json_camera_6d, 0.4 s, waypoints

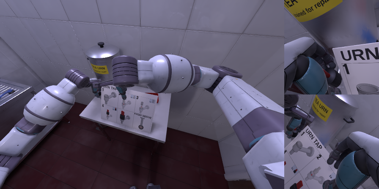R -105 -10 538, -3 64 77, -22 -75 62, 41, tips 21 27 153, 33 89 155, 9 88 154. L -347 -17 743, 1 69 73, 26 70 -66, 50, tips 21 -23 153, 34 -93 154, 9 -93 154. Base. Camera 722, 0 -68 -73
{"right": {"position": [-0.105, -0.010, 0.538], "rotation": [-0.974, 0.156, -0.164, -0.225, -0.753, 0.619], "gripper": 0.041, "thumb": [0.021, 0.027, 0.153], "index": [0.033, 0.089, 0.155], "middle": [0.009, 0.088, 0.154]}, "left": {"position": [-0.347, -0.017, 0.743], "rotation": [0.965, -0.196, 0.176, 0.263, 0.700, -0.663], "gripper": 0.050, "thumb": [0.021, -0.023, 0.153], "index": [0.034, -0.093, 0.154], "middle": [0.009, -0.093, 0.154]}, "base": [0.000, 0.000, 0.000]}

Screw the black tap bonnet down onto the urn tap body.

{"right": {"position": [-0.105, -0.011, 0.538], "rotation": [-0.974, 0.156, -0.164, -0.225, -0.753, 0.619], "gripper": 0.041, "thumb": [0.021, 0.027, 0.153], "index": [0.033, 0.089, 0.155], "middle": [0.009, 0.088, 0.155]}, "left": {"position": [-0.347, -0.018, 0.742], "rotation": [0.849, -0.380, 0.368, 0.529, 0.623, -0.576], "gripper": 0.049, "thumb": [0.021, -0.024, 0.154], "index": [0.034, -0.093, 0.154], "middle": [0.009, -0.092, 0.155]}, "base": [0.000, 0.000, 0.000]}
